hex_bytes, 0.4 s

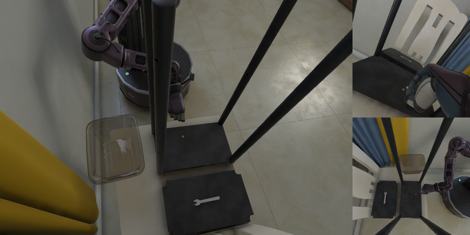R 80 694 391, 25 93 -28, 3 -30 -95, 0, tips 15 33 90, 16 44 91, 5 37 55, -9 35 49, -18 34 45. Camera 1234, 7 86 50, 100 -8 0

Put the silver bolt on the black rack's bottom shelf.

9BE919A9895A80C8BFFFF8008008008008008008008008008048007F3800800800
